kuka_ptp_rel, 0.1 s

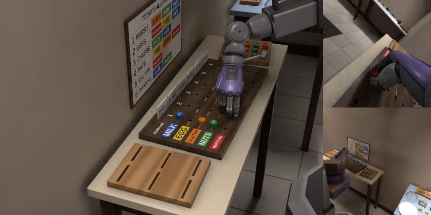R joints -36 78 118 36 -63 -74, 495 451 37, 0 0 -100, -13 99 0, 18, tips 16 29 122, 25 62 123, 7 62 123, -8 29 65, -17 31 57. Torso joints 687. Base. Camera 278 1533 742, 32 -78 -54, -93 -37 -2

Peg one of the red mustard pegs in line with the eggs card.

PTP_REL {A1 0.04, A2 0.49, A3 -1.4, A4 -0.14, A5 -0.42, A6 0.29}
GRIP(35.1)
SET_thumb({thumb_x 0.0, thumb_y -2.1, thumb_z 0.0})
SET_index({index_x -0.4, index_y 3.0, index_z -0.2})
SET_middle({middle_x 0.0, middle_y 3.2, middle_z -0.1})
SET_ring({ring_x -0.4, ring_y 1.0, ring_z 4.7})
SET_little({little_x -0.6, little_y 0.0, little_z 3.5})
